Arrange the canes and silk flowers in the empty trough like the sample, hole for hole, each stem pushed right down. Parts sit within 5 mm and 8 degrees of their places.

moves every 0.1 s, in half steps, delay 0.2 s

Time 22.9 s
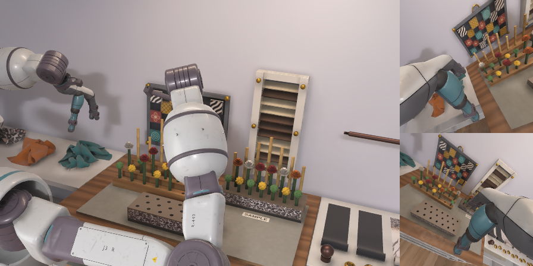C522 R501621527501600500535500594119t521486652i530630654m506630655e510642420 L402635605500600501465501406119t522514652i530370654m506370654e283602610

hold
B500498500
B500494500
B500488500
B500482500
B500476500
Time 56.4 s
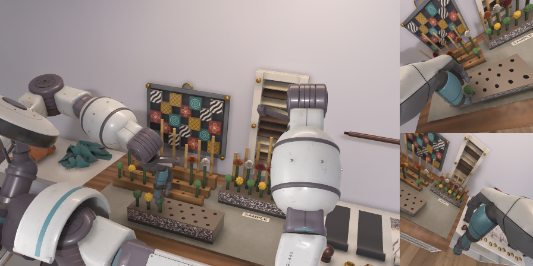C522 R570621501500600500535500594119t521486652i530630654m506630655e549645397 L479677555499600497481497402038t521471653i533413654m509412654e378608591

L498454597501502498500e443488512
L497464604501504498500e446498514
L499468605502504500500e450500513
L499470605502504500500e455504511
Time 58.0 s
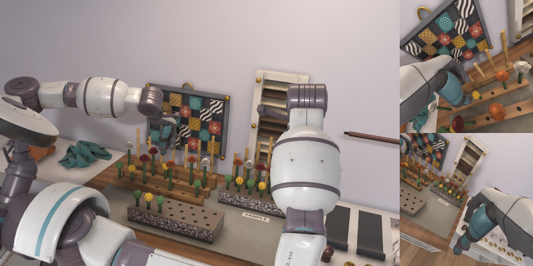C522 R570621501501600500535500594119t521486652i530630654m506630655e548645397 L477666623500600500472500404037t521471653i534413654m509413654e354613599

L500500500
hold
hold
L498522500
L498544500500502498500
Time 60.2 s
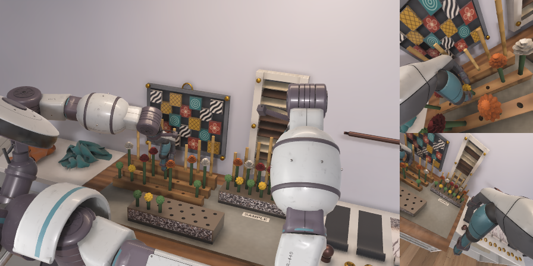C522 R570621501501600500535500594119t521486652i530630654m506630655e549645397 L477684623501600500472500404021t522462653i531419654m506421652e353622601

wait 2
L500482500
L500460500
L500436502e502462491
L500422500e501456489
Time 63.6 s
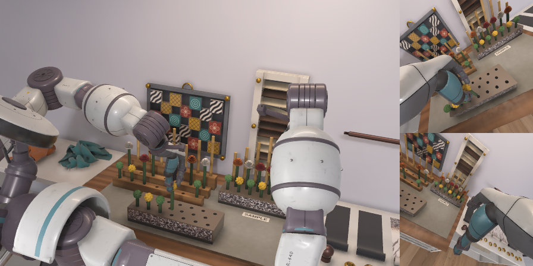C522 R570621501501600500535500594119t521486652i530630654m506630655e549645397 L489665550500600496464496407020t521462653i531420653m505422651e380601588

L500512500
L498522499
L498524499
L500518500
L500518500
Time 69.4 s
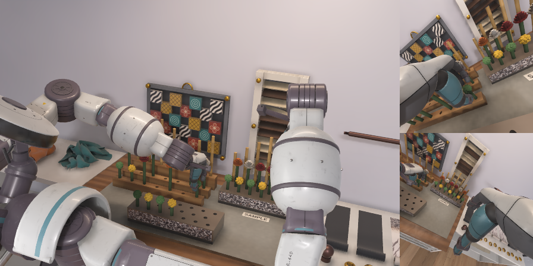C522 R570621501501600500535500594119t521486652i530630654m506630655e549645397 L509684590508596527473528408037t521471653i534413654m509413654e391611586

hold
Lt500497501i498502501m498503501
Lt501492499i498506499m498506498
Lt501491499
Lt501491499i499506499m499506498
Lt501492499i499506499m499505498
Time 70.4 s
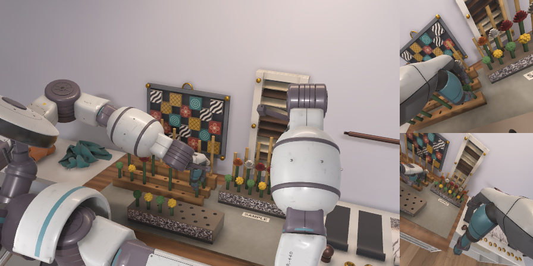C522 R570621501501600500535500594119t521486652i530630654m506630655e549645397 L509684590508596527473528408022t522463653i531419654m506420652e392611587

Lm500505497
Lm500505498
hold
L500498502
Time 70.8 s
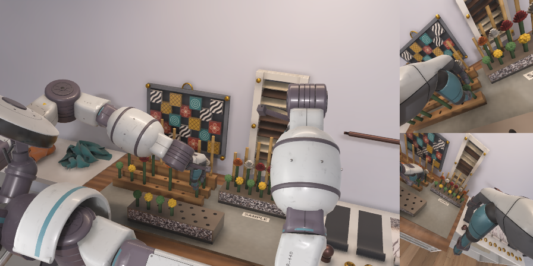C522 R570621501501600500535500594119t521486652i530630654m506630655e549645397 L509684590508596526473528408020t521461653i531420654m505422651e391611587

L500480502
L500458500e491476496
L500432500e488464493
L499418494e487456489
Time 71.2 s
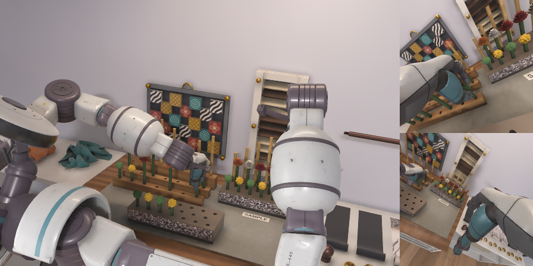C522 R570621501501600500535500594119t521486652i530630654m506630655e549645397 L509683590508596526473528408019t521461653i531420654m504423651e391611587

L492424467500502500500e488454486
L484442434500504500500e492458485
L477464407498506500500e499468486
L473480393496506501500e505476486
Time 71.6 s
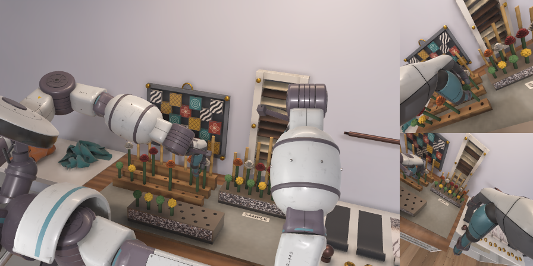C522 R570621501500600500535500594119t521486652i530630654m506630655e549645397 L509668588508596526473528408018t521461653i531421654m504423650e389602585

L472494387496506501500e514490488
L474500387496508501500e519522501
L476506395496506501500e523530502
L477508409496504501500e526520496
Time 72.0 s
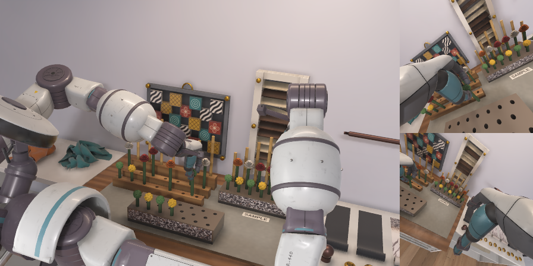C522 R570621501500600500535500594119t521486652i530630654m506630655e548645397 L504663567510596525469527409018t521461653i531421654m504423650e389597582

L483510432496502501500e520504491
L489512455
L495510479499502502500
hold
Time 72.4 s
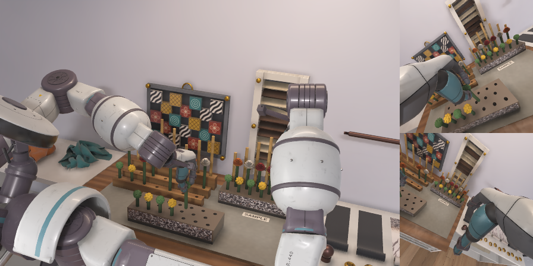C522 R570621501500600500535500594119t521486652i530630654m506630655e549645397 L499664549511597523466525409018t521461653i531421654m504423650e394601581

L500500500
hold
hold
hold
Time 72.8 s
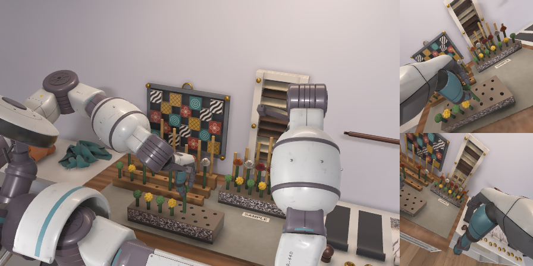C522 R570621501501600500535500594119t521486652i530630654m506630655e549645397 L499665546510597522465524410018t521461653i531421654m504423650e395601581

L500514498
L498524499
L498526499
L498520500
L498520500
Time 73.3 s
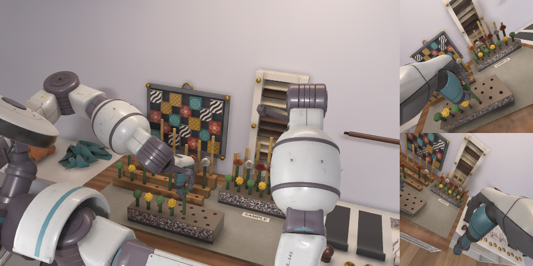C522 R570621501501600500535500594119t521486652i530630654m506630655e549645397 L498668546510597522465524410018t521461653i531421654m504423650e395603581

L500522500
L501528498500500502500e511504495
L503534497501500504500
L506536499501500506500
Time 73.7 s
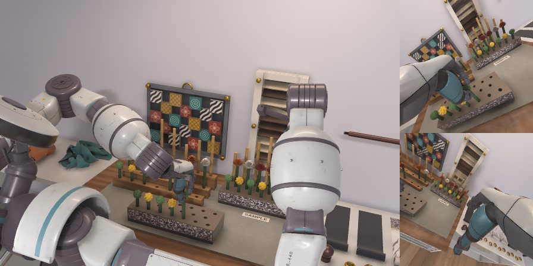C522 R570621501501600500535500594119t521486652i530630654m506630655e549645397 L498672546510597522465524410018t521461653i531421654m504423650e396605582

L506538499
L504530499500500502500e511526503
L500520500e508532506
L500508500
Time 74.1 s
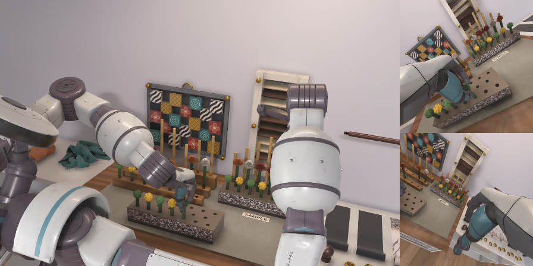C522 R570621501501600500535500594119t521486652i530630654m506630655e548645397 L499679545507597522464523410018t521461653i531421654m504423650e399607581

hold
hold
hold
Lt498505500i500497500m500497500
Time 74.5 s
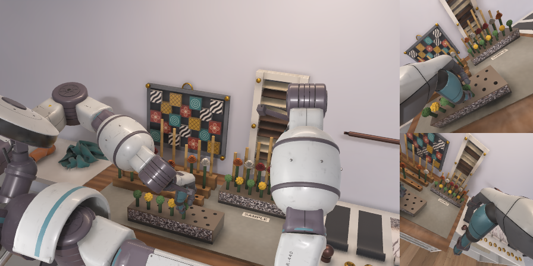C522 R570621501501600500535500594119t521486652i530630654m506630655e548645397 L499682545507597523464524410018t521460653i531421654m504423650e400611582

Lt499505500
Li499497500m501497500
Lt499506500i500497500m501497500
L500500500t499506500i499496500m501496501
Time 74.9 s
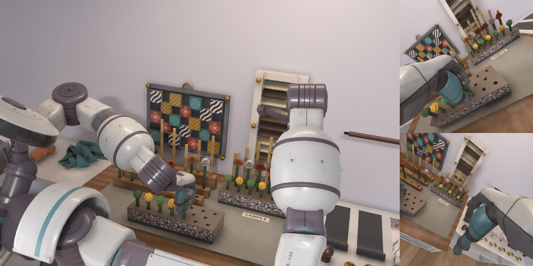C522 R570621501501600500535500594119t521486652i530630654m506630655e549645397 L499682545507597523464524410024t520464653i531418654m504421650e400611582

Li500495501m500495502
Li499496501m500495502
Lt499501500m500495502
Lm500496502
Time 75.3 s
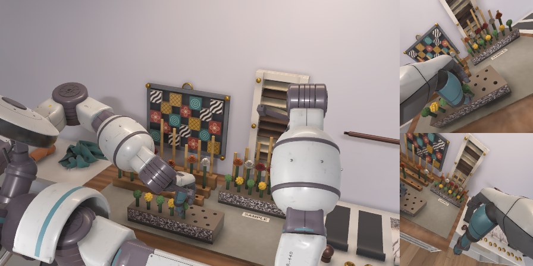C522 R570621501501600500535500594119t521486652i530630654m506630655e549645397 L499682545507597523464524410035t519470653i530413654m505416652e400612582

hold
Lm500498501
hold
L500496500t503500500i504501500m504502501
L500480500
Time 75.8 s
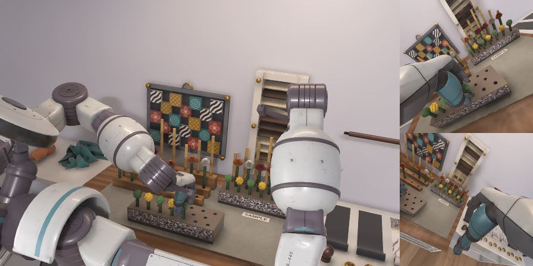C522 R570621501501600500535500594119t521486652i530630654m506630655e549645397 L499682545507597523464524410039t519471653i530412655m505411654e400612582

L497460505m503502500
L478446528i501500500
L458444554496500501500e427470529
L441450579494500501500
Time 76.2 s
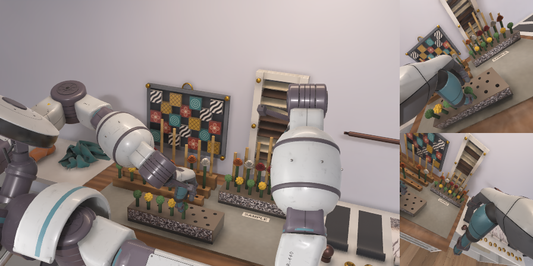C522 R570621501500600500535500594119t521486652i530630654m506630655e549645397 L499677546507597523464524410037t521471653i534413655m509413655e399610582

L433458589492500502500
L430466592490498502500e387500543
L432470591491500504500e386500537
L432472591491500504500e386502530
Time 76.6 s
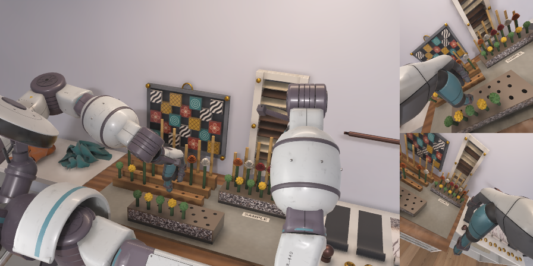C522 R570621501500600500535500594119t521486652i530630654m506630655e548645397 L486667562506598519464520409037t521471653i534413655m509413654e381606589

L432474591490500502500e385508527
L431478594490498502500e391508519
L429480594490498502500e394512514
L429484594491500504500e398518511
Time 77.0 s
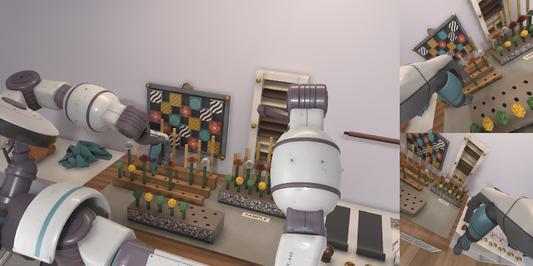C522 R570621501500600500535500594119t521486652i530630654m506630655e548645397 L472661580504599512464512408037t521471653i534413655m509413654e358607596

L431488594490500502500e403522508
L431496596490500502500e410524504
L431504594492500502500e414526501
L436520584494500501500e426530500
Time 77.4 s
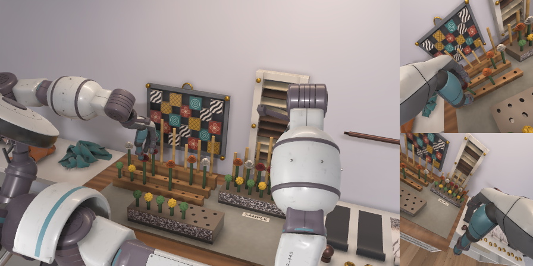C522 R570621501500600500535500594119t521486652i530630654m506630655e549645397 L458658599502600505464505407037t521471653i534413655m509413654e336610598

L449530568496500501500e442530500
L467536543e467524500
L484534520
L497520505500500500500
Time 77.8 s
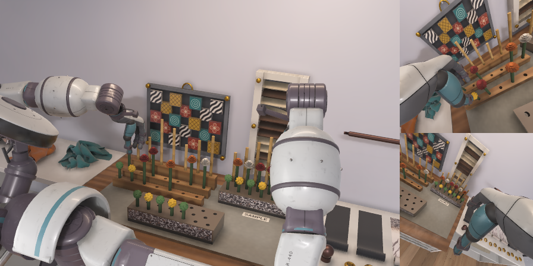C522 R570621501501600500535500594119t521486652i530630654m506630655e548645397 L446663615501600500464501407037t521471653i534413655m509413654e321616599

hold
hold
L500500498
hold
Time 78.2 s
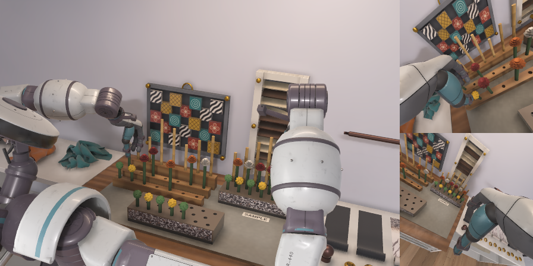C522 R570621501500600500535500594119t521486652i530630654m506630655e549645397 L445666616501600500464500407037t521471653i534413655m509413654e318619599

hold
L500512500
L498528500500500502500
L498550500
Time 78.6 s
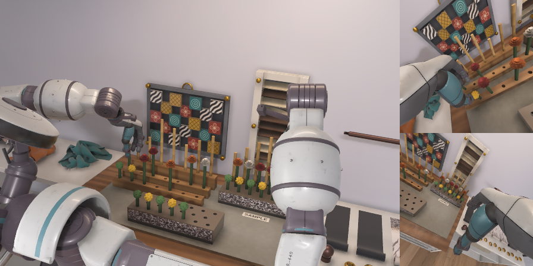C522 R570621501501600500535500594119t521486652i530630654m506630655e549645397 L444666616501600500464501407037t521471653i534413655m509413654e318619599

L499562502
L499562502e500530506
L500552500e501522504
L500538498e499516502
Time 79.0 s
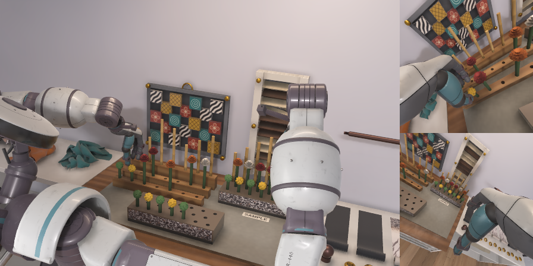C522 R570621501501600500535500594119t521486652i530630654m506630655e549645397 L444677616500600501464500407037t521471653i534413655m509413654e319623600

L500528498e500512502
hold
L500504500
hold
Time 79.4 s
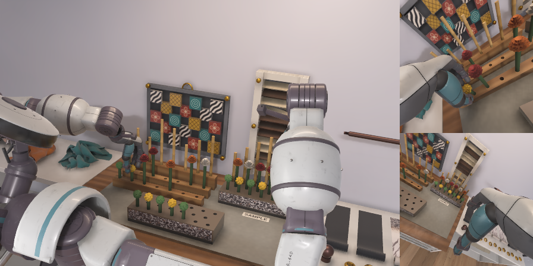C522 R570621501501600500535500594119t521486652i530630654m506630655e548645397 L444684616500600501464500407037t521471653i534413655m509413654e318627600

hold
Lt499497501i498502501m498503501
Lt500492499i498506499m498506498
Lt500491499
Lt501491499i499506499m499506498
Lt501492499i499506499m499505498
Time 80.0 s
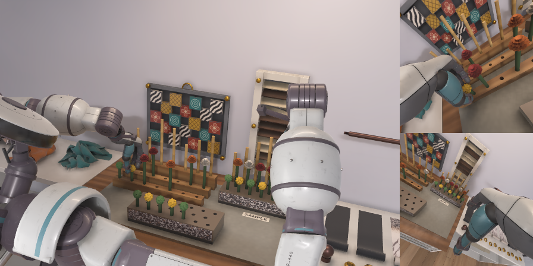C522 R570621501501600500535500594119t521486652i530630654m506630655e549645397 L444684616500600501464500407032t521468654i532415655m508416654e318627600

Lt501491499m499505498
Lt500491498m499505497
Lt499491498m499505498
Lm499505498
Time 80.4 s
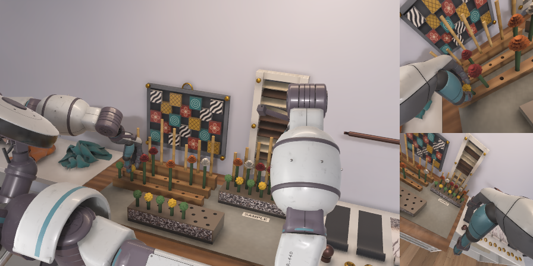C522 R570621501501600500535500594119t521486652i530630654m506630655e549645397 L444684616500600501464500407021t522462653i531420654m506420652e318627600

hold
Lm500505498
hold
L500498500
